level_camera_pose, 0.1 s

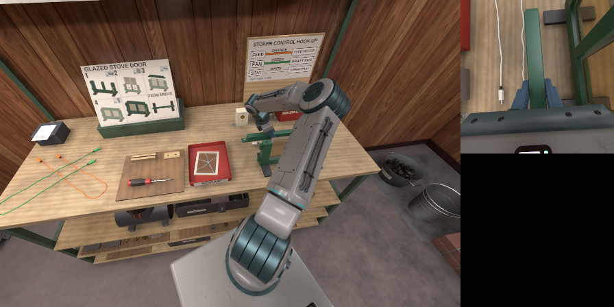R 214 673 690, 49 87 8, 16 0 -99, 26. Base. Head -28 50. Camera 778, 0 77 64, 100 0 0
R554668423549587508516500401026 B500500500 E500500

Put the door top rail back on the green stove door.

R553652422550586508516500401000
